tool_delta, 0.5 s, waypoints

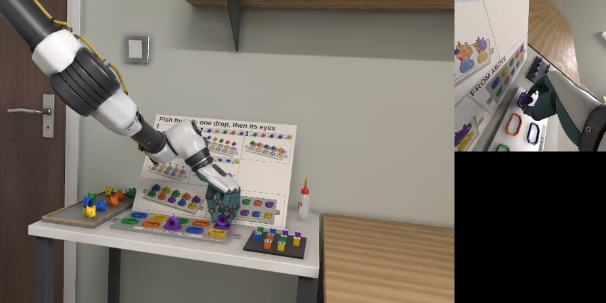R 8 301 1003, 0 100 2, 98 1 -22, 11, tips 15 28 124, 16 63 125, 6 45 63, -10 43 56, -22 41 51. Base. Camera 336, 1 13 99, 100 -6 0

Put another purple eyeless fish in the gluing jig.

R496500504500500500489t501511497i502490498m500500500r500500500l500500500 B500500500
